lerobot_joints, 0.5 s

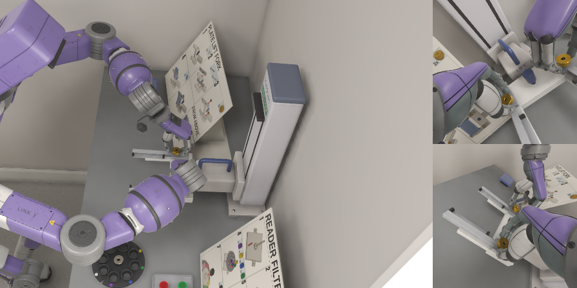R joints 112 27 -79 70 109 -71 -53, 579 -33 905, 0 -1 -100, -3 100 -1, 24, tips 15 27 124, 24 67 125, 6 65 125, -10 40 66. L joints 112 42 -83 107 51 -75 64, 579 106 906, 0 0 -100, -100 7 0, 23, tips 14 -27 124, 23 -66 125, 6 -65 126, -10 -40 66. Torso joints 366. Base. Camera 503 -811 2026, 14 64 -76, 99 -5 14
{"right_j1.pos": 111.5, "right_j2.pos": 26.9, "right_j3.pos": -78.5, "right_j4.pos": 70.3, "right_j5.pos": 108.5, "right_j6.pos": -70.6, "right_j7.pos": -53.3, "right_grip.pos": 25, "right_thumb_x.pos": 14.8, "right_thumb_y.pos": 27.3, "right_thumb_z.pos": 124.4, "right_index_x.pos": 23.7, "right_index_y.pos": 66.7, "right_index_z.pos": 125.2, "right_middle_x.pos": 5.9, "right_middle_y.pos": 65.4, "right_middle_z.pos": 125.1, "right_ring_x.pos": -10.0, "right_ring_y.pos": 40.3, "right_ring_z.pos": 65.7, "left_j1.pos": 111.8, "left_j2.pos": 41.5, "left_j3.pos": -83.1, "left_j4.pos": 106.8, "left_j5.pos": 50.9, "left_j6.pos": -74.8, "left_j7.pos": 64.3, "left_grip.pos": 24, "left_thumb_x.pos": 14.5, "left_thumb_y.pos": -27.3, "left_thumb_z.pos": 124.4, "left_index_x.pos": 23.3, "left_index_y.pos": -65.7, "left_index_z.pos": 125.4, "left_middle_x.pos": 6.3, "left_middle_y.pos": -64.8, "left_middle_z.pos": 125.6, "left_ring_x.pos": -9.9, "left_ring_y.pos": -40.0, "left_ring_z.pos": 66.2, "t1.pos": 365.9, "forward.pos": 0.0, "left.pos": 0.0, "turn_left.pos": 0.0}

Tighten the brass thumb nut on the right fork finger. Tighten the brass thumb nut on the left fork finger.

{"right_j1.pos": 111.6, "right_j2.pos": 21.9, "right_j3.pos": -76.6, "right_j4.pos": 61.1, "right_j5.pos": 111.6, "right_j6.pos": -80.0, "right_j7.pos": -68.5, "right_grip.pos": 1, "right_thumb_x.pos": 18.2, "right_thumb_y.pos": 58.5, "right_thumb_z.pos": 112.1, "right_index_x.pos": 21.6, "right_index_y.pos": 51.8, "right_index_z.pos": 120.8, "right_middle_x.pos": 5.9, "right_middle_y.pos": 51.6, "right_middle_z.pos": 119.0, "right_ring_x.pos": -10.0, "right_ring_y.pos": 40.3, "right_ring_z.pos": 62.7, "left_j1.pos": 112.0, "left_j2.pos": 37.8, "left_j3.pos": -83.4, "left_j4.pos": 106.4, "left_j5.pos": 47.5, "left_j6.pos": -84.4, "left_j7.pos": 77.4, "left_grip.pos": 2, "left_thumb_x.pos": 17.4, "left_thumb_y.pos": -53.8, "left_thumb_z.pos": 114.7, "left_index_x.pos": 21.9, "left_index_y.pos": -53.1, "left_index_z.pos": 121.2, "left_middle_x.pos": 5.4, "left_middle_y.pos": -51.7, "left_middle_z.pos": 119.8, "left_ring_x.pos": -9.9, "left_ring_y.pos": -40.0, "left_ring_z.pos": 62.4, "t1.pos": 365.2, "forward.pos": 0.1, "left.pos": 0.2, "turn_left.pos": 0.0}
